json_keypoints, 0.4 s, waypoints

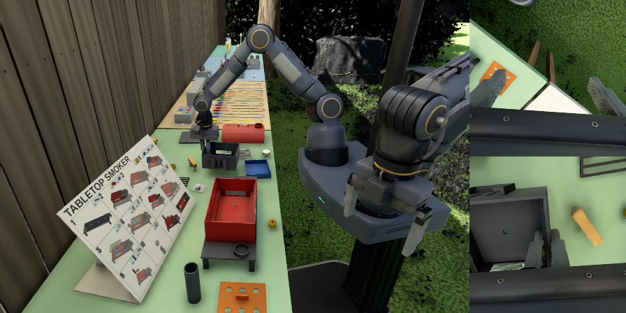R 488 -365 90, 1 0 -100, 94 -35 1, 8. L 273 389 299, 0 0 -100, -34 94 0, 110. Base. Camera 618 729 675, -20 -85 -48, -97 23 -1
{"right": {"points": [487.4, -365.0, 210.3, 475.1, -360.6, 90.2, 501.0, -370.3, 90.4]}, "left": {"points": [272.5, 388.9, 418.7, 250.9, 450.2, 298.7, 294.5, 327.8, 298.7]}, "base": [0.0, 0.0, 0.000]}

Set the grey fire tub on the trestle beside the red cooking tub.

{"right": {"points": [470.8, -335.8, 283.9, 459.7, -335.6, 164.0, 479.7, -334.8, 163.9]}, "left": {"points": [272.2, 389.1, 418.6, 250.7, 450.4, 298.6, 294.3, 327.9, 298.6]}, "base": [0.0, 0.1, 0.000]}
